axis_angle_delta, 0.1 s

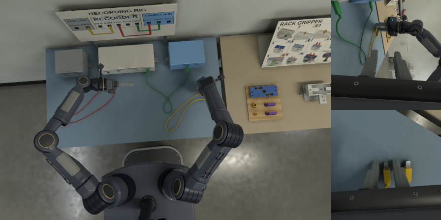R 551 -373 22, 9 -15 -99, -86 -52 0, 25. L 584 27 174, -4 -97 -24, -24 -22 94, 29. Base. Camera 302 -122 1378, 11 -1 -99, -10 -100 0

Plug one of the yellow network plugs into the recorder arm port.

right position: 0.0 0.0 -0.6; rotation: 0.37 -0.84 -0.39 0.1
left position: 0.0 0.0 0.0
base: 0.0 0.0 0.0
